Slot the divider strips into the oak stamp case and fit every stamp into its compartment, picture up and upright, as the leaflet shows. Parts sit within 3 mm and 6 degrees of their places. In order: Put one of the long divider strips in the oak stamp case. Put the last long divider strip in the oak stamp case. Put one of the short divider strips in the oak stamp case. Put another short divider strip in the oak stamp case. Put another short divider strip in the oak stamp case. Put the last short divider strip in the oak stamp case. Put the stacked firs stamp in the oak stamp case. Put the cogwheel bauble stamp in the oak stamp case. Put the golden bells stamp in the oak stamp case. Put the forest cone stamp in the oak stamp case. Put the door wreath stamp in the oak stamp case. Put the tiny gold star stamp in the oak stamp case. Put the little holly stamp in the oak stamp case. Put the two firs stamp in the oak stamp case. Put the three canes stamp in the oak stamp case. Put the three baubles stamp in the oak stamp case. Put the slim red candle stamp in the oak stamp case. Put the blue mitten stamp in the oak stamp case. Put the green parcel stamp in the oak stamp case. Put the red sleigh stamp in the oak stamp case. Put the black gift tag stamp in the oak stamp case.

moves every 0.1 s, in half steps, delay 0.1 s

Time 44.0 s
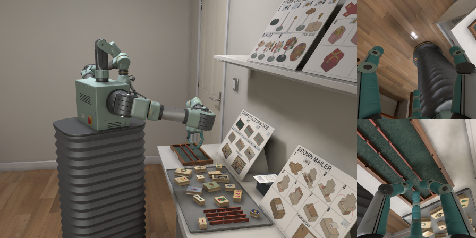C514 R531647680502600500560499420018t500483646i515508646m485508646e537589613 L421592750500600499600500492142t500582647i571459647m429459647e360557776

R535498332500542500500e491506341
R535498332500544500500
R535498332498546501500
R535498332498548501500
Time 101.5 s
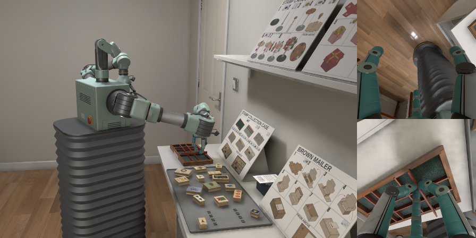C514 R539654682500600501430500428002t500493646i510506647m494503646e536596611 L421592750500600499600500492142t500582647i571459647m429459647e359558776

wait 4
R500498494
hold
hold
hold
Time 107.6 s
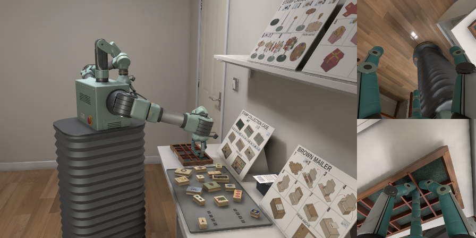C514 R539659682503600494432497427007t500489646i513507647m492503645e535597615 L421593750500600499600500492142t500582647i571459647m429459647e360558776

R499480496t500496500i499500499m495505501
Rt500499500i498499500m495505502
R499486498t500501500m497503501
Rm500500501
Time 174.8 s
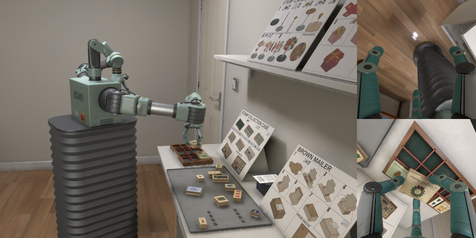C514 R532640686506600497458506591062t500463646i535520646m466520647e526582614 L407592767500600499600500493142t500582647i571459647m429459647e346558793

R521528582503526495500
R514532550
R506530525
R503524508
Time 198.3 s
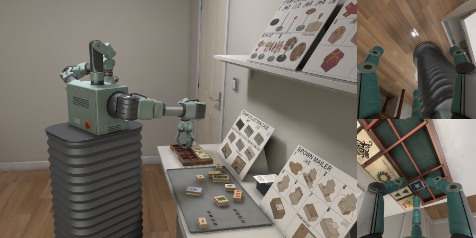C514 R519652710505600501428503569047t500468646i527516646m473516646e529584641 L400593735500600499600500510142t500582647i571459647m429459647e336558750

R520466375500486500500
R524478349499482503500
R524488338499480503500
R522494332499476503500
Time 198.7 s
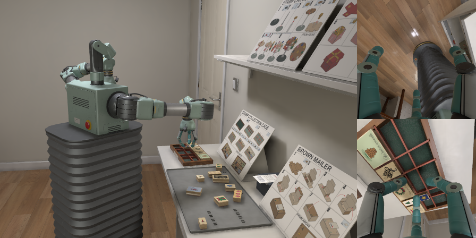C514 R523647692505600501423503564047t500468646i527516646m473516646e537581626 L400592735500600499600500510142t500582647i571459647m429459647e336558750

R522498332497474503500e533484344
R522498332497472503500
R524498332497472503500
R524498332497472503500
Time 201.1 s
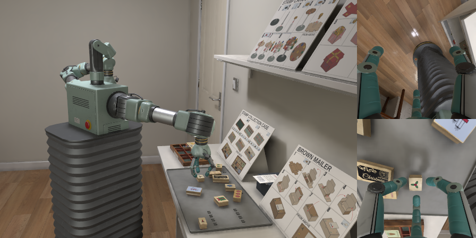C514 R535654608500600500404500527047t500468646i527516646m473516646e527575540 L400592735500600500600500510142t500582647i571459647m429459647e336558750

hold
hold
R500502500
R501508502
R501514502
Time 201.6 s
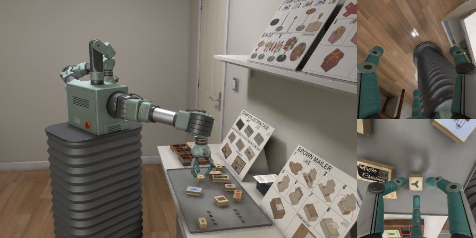C514 R535654608500600500404500527047t500468646i527516646m473516646e528575541 L400592735500600500600500510142t500582647i571459647m429459647e336558750

R501516502
R500516500
R500514500
R499510498
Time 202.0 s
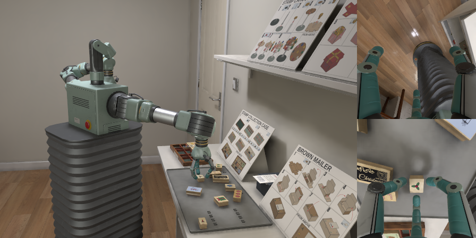C514 R535657609500600500404500527047t500468646i527516646m473516646e528576542 L400592735500600499600500510142t500582647i571459647m429459647e336558750

hold
R497500499
hold
hold
Rt500504500i496498500m504498500
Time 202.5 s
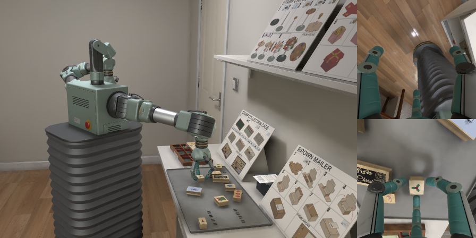C514 R535658609500600500404500527047t500468646i527516646m473516646e528576542 L400592735500600500600500510142t500582647i571459647m429459647e336558750

hold
Rt500504500i496498500m504498500
Rt500504500i496497500m504498500
Rt500504500m504498500
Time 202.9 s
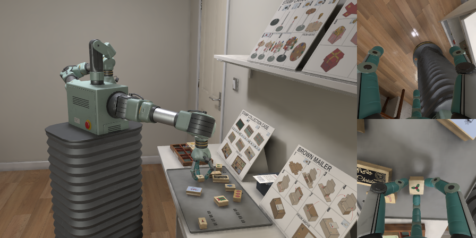C514 R535658609500600500404500527038t500473646i523514646m477514646e528576542 L400592735500600499600500510142t500582647i571459647m429459647e336558750

Rt500501500i501500500m504498500
Ri499499500m500499500
Rt500503499i495496498m504497498
Rt500506498i491495497m506496497
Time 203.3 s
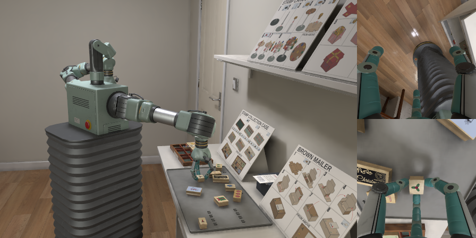C514 R535658609500600500404500527036t500473646i523514647m479512647e528576542 L400592735500600499600500510142t500582647i571459647m429459647e336558750

Ri492495497m506497498
R499490498
R497474499t500506498
R499450509i495495497
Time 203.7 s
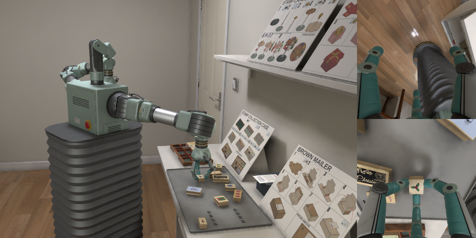C514 R535657609500600500404500527033t500474646i521513646m481511646e528576542 L400592735500600499600500510142t500582647i571459647m429459647e336558750

R496424525500498500500
R493412549499482498500
R489418575499452498500e542480568
R488436590497424497500e550480589
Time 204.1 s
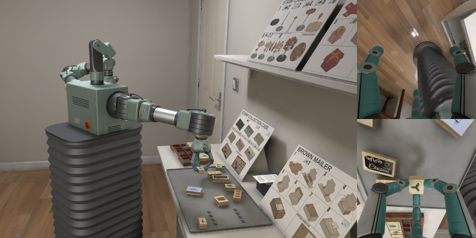C514 R535647613501600500403500523033t500474646i521513646m481511646e529575543 L400592735500600500600500510142t500582647i571459647m429459647e336558750

R488460592497408497500i495494498e552480599
R488478586497402497500e542486596
R488490578497400497500e534488590
R488494571497400497500e529484587
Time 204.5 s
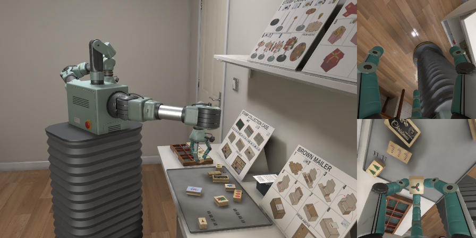C514 R533640628502600499403502474033t500474646i521513646m481511646e536572557 L400593735500600499600500510142t500582647i571459647m429459647e336558750

R490498566496400495500
R492498566496400495500
R492498564494400496500
R492496564495400497500
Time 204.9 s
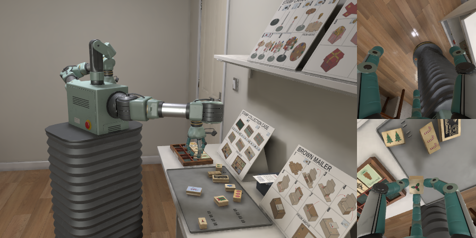C514 R532640639505600499431503428033t500474646i521513646m481511646e541569570 L400592735500600500600500510142t500582647i571459647m429459647e336558750

R491498562493400498500
R490496560493400498500i495494498m503497499
R490498560492400496500
R490496560492400496500
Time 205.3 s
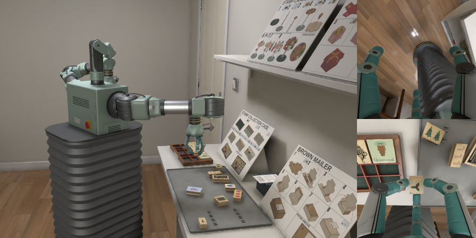C514 R531640649507600498479499402033t500474646i522512646m481511646e543567582 L400592735500600499600500510142t500582647i571459647m429459647e336558750

R491498562491400497500
R492496564491400499500
R492498564489400499500
R493498568489400499500
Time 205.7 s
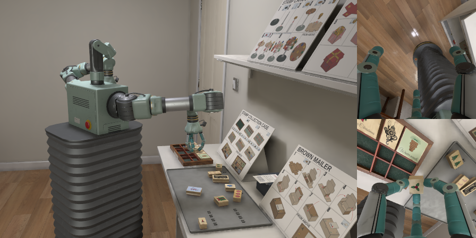C514 R530640659509600497533494406033t500474646i522512646m481511646e543563594 L400592735500600499600500510142t500582647i571459647m429459647e336558750

R492500570489400497500
R490502573489402497500
R488506573489408499500
R490512571489418499500
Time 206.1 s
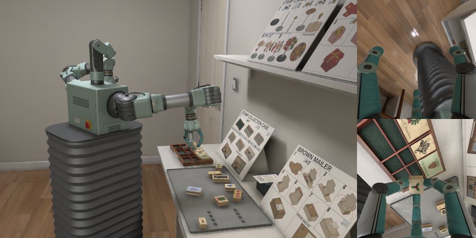C514 R529641670512599497577489437033t500474646i522512646m481511646e542560607 L400592735500600499600500510142t500582647i571459647m429459647e336558750

R491520568491430499500i495494497m502497498
R493526555494448500500
R496530537497466499500
R498528520500482500500
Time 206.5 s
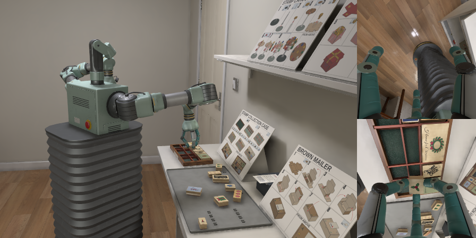C514 R527644681513599496594486470033t500474646i521512646m481511646e539559619 L400593735500600499600500510142t500582647i571459647m429459647e335558750

R498522507
R500514500
R499510498m502498500
R499506498500500500500
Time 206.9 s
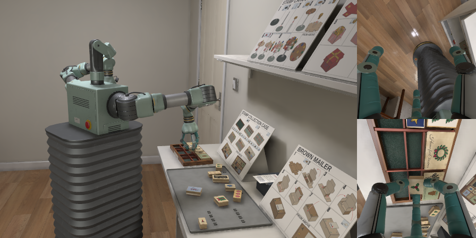C514 R527648683514599497596486475033t500474646i521512646m481511645e538562622 L400592735500600499600500510142t500582647i571459647m429459647e335558750

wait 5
R501496496
hold
hold
R501498496
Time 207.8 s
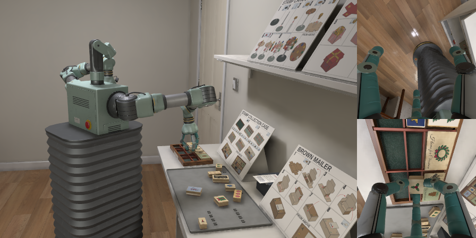C514 R527649683514599497596486475033t500474646i521512646m481511646e538563623 L400593735500600499600500510142t500582647i571459647m429459647e335558750

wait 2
R499500496
R499504496497502499500
R499508496
R499510496497502499500
R501512496497502499500
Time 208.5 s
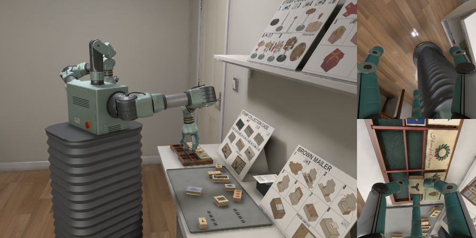C514 R527649683514599496596485475033t500474646i521512646m481511646e538563623 L400592735500600499600500510142t500582647i571459647m429459647e335558750

R501512496
R501512497
R499510498
R499510498
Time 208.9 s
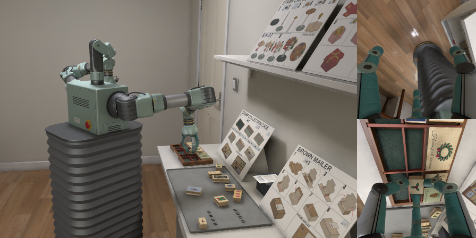C514 R527652682514599494595485474033t500474646i521512646m481511646e538564624 L400593735500600499600500510142t500582647i571459647m429459647e335558750

R499510496
R499510498
R497506499
R496502501
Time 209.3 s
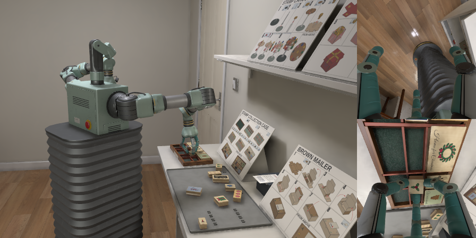C514 R527654682514599494595485474033t500474646i521512646m481511646e538565624 L400593735500600499600500510142t500582647i571459647m429459647e335558750

hold
hold
hold
hold
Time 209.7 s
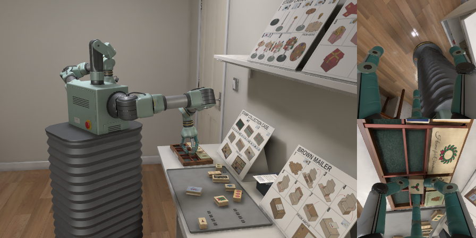C514 R527654683514599494595485474033t500474646i521512646m481511646e538566625 L400593735500600499600500510142t500582647i571459647m429459647e335558750

Rt500504499i497496499m501498499
R499500496t500501500i499499500m500499500
R499498496t500499500i501501500m499501500
Rt500498500i502501500m498502500
R501494497t500497500i504502500m497502500
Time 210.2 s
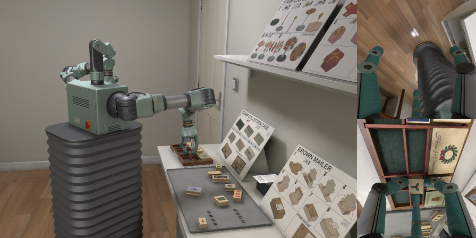C514 R527654683514599495595485474035t500472647i522513646m480511646e538566625 L400593735500600499600500510142t500582647i571459647m429459647e335558750

R501490497t500495500i505503500m493504500
Ri506503500
Rt500498500i504502500m495503500
Ri502501500
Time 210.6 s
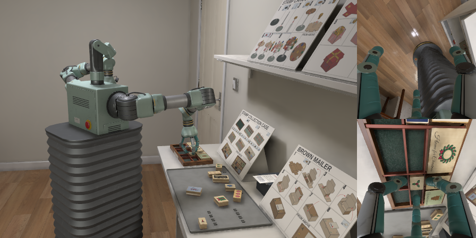C514 R527653683514599494595485474047t500468647i527516646m474515646e538565625 L400593735500600499600500510142t500582647i571459647m429459647e335558750

hold
hold
R506484492500504500500t500501500i499499500m501500500
R513472483502510499500
R532462462504528499500
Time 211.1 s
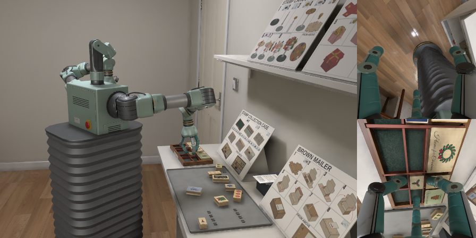C514 R527652682514599494595485474048t500468647i528516646m472516646e538565625 L400593735500600499600500510142t500582647i571459647m429459647e335558750

R550464441506548500500
R566470425508570499500
R572480419509586501500
R572488419511596503500
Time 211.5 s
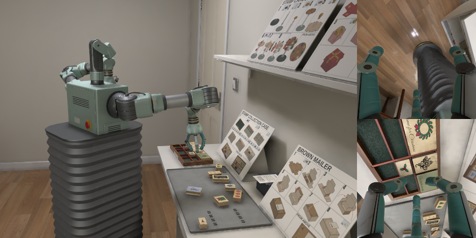C514 R535647674513599494585486449047t500468647i527515646m473516646e541562615 L400592735501600499600500510142t500582647i571459647m429459647e335558750

R573494421512600504500
R571498422512600504500
R571500422511600507500
R571502422511596507500
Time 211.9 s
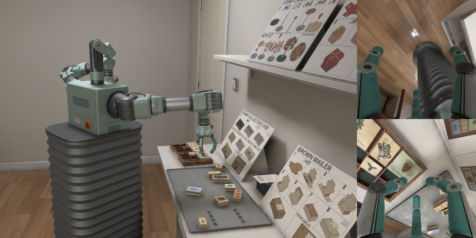C514 R546647662508600495546492412047t500469647i527515646m473516646e543565600 L400592735500600499600500510142t500582647i571459647m429459647e335558750

R569508422511588507500e500516422
R566516425511574507500e498520431
R558524434508558506500
R541530451506540504500
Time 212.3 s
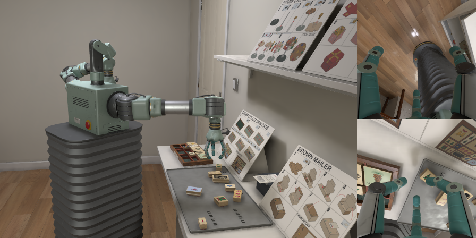C514 R557648650502600498501498400047t500469647i527515646m473516646e544568586 L400592735500600499600500510142t500582647i571459647m429459647e335558750

R525532468
R511522484
R504512494
hold
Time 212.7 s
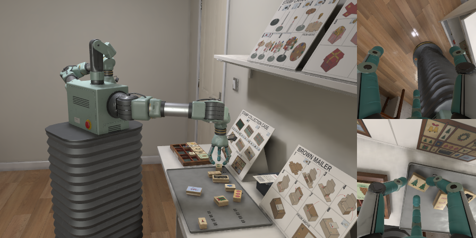C514 R561653645500600500488500401047t500469647i527515646m473516646e543571581 L400592735500600499600500510142t500582647i571459647m429459647e335558750

hold
R497498499
hold
R497498499500502500500
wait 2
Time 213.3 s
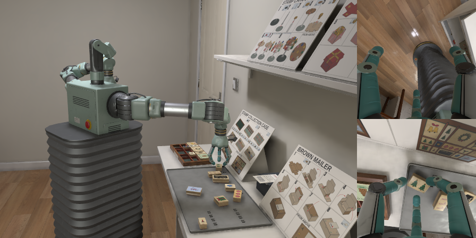C514 R562654645500600500487500401047t500469647i527515646m473516646e543572581 L400592735500600499600500510142t500582647i571459647m429459647e335558750

hold
R499502496
R501506496
R500512494
R501516496
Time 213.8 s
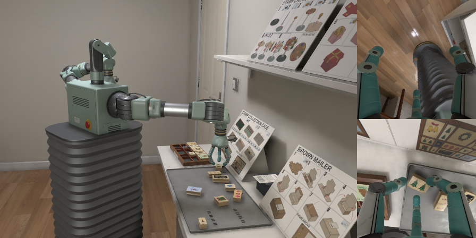C514 R562654645500600500487500401047t500469647i527515646m473516646e543572581 L400592735500600499600500510142t500582647i571459647m429459647e335558750

R499516496
R499514498
R497508499
R497504499
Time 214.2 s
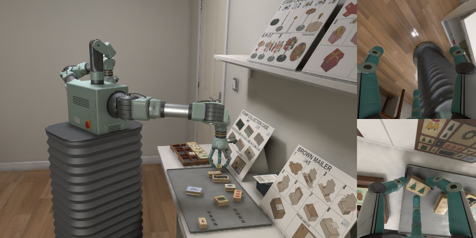C514 R562657645500600500487500401047t500469647i527515646m473516646e543573581 L400592735500600499600500510142t500582647i571459647m429459647e335558750

hold
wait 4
R498498501
hold
hold
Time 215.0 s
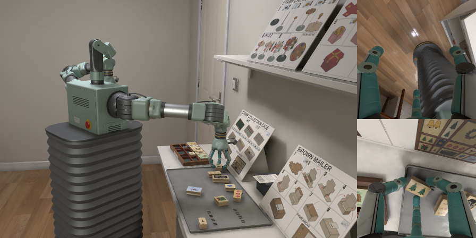C514 R562658645500600500487500401047t500469647i527515646m473516646e543574581 L400592735500600499600500510142t500582647i571459647m429459647e335558750

hold
hold
Rt500506500i496498500m504498500
hold
Rt500506500m504497500
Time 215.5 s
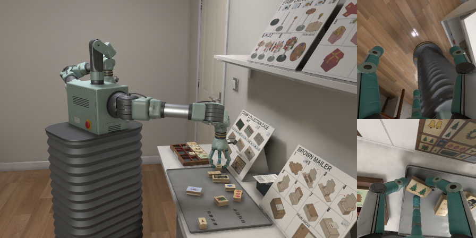C514 R562658645500600500487500401043t500472647i526515646m475515646e543574581 L400592735500600499600500510142t500582647i571459647m429459647e335558750

Rt500506499i496498500m504497500
Rt500506499m504497500
Rt500501500i500501500m501500500
Rt500502499i496498498m505498498
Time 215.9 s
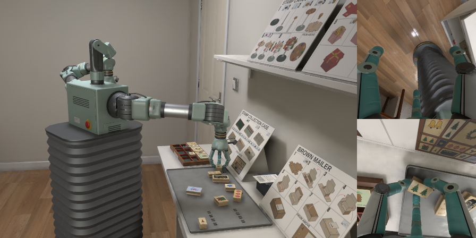C514 R562658645500600500487500401034t500478647i523513647m478513647e543574581 L400592735500600499600500510142t500582647i571459647m429459647e335558750

Rt500504498i493496497m507496497
R497488499t500505498
R497474499
R494448506i493498498m507497498
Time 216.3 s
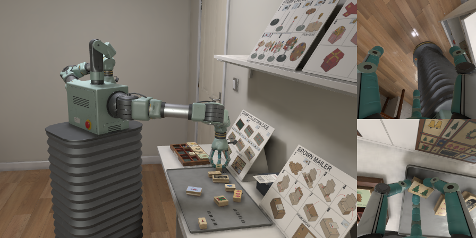C514 R562657645500600500487500401031t500480645i522512646m478511646e543574581 L400592735500600499600500510142t500582647i571459647m429459647e335558750

R485422520
R468410551502498499500m508498497
R446414585501494497500
R428434619501488497500
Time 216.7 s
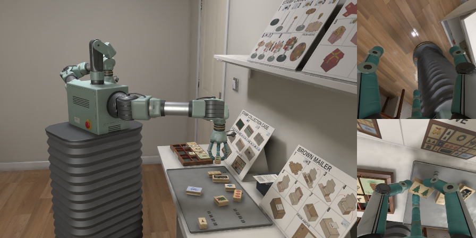C514 R559646649500600501487501401030t500480645i522512646m479511646e543569581 L400592735500600500600500510142t500582647i571459647m429459647e335558750

R417460637503482495500m507499498
R412480647503478495500i493499498
R409494650504474494500
R409496650504472494500
